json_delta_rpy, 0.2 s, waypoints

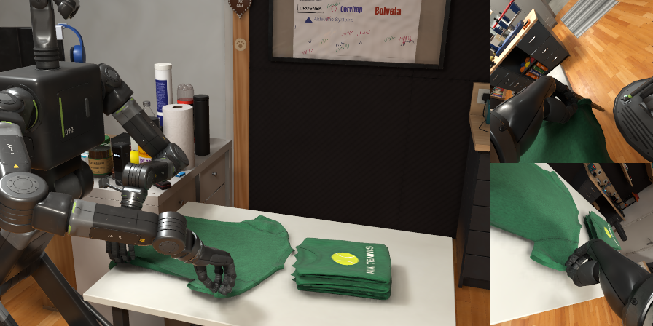R 561 -208 836, 13 3 -99, 43 90 9, 0, tips 16 47 121, 22 57 125, 4 55 124, -12 52 122, -28 53 109. L 245 -106 815, 0 5 -100, 1 100 5, 0, tips 18 -45 122, 22 -59 126, 3 -56 125, -13 -51 122, -28 -53 109. Base. Camera 985 -1254 1531, -30 90 -32, 95 32 0

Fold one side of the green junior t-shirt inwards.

{"right": {"position": {"x": 2.2, "y": -8.2, "z": 2.2}, "thumb": {"thumb_x": 2.9, "thumb_y": 19.5, "thumb_z": -10.1}, "index": {"index_x": -1.9, "index_y": -16.8, "index_z": -7.1}, "middle": {"middle_x": 0.9, "middle_y": -6.1, "middle_z": -2.8}, "ring": {"ring_x": 0.0, "ring_y": 0.8, "ring_z": 0.0}, "little": {"little_x": 0.2, "little_y": 0.7, "little_z": 0.0}}, "left": {"position": {"x": -0.5, "y": 0.2, "z": -1.9}, "rotation": {"roll": 0.1, "pitch": 0.0, "yaw": 0.0}, "thumb": {"thumb_x": 0.9, "thumb_y": -21.4, "thumb_z": -11.2}, "index": {"index_x": -2.1, "index_y": 18.4, "index_z": -7.2}, "middle": {"middle_x": 1.0, "middle_y": 6.9, "middle_z": -3.7}, "ring": {"ring_x": 0.0, "ring_y": 0.3, "ring_z": -0.1}, "little": {"little_x": 0.1, "little_y": 0.0, "little_z": 0.0}}, "base": {"forward": 0.0, "left": -0.1, "turn_left": 0.0}}
